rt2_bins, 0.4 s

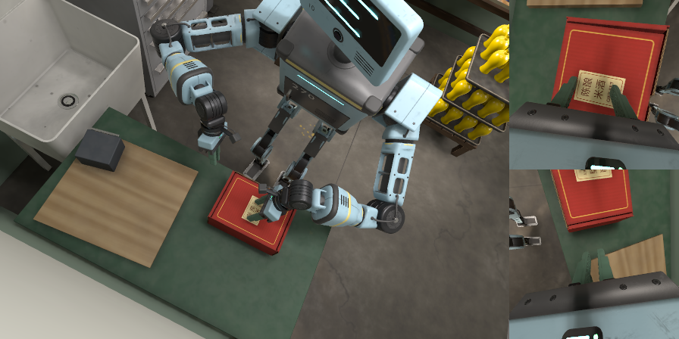R 480 -158 197, 25 30 -92, 94 14 30, 14. L 521 45 127, 29 -40 -87, -96 -14 -26, 62. Base. Camera 832 46 1137, -39 -8 -92, -55 82 17

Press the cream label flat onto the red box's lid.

0 128 128 128 128 128 128 127 127 132 144 128 128 128 112 128 128 128
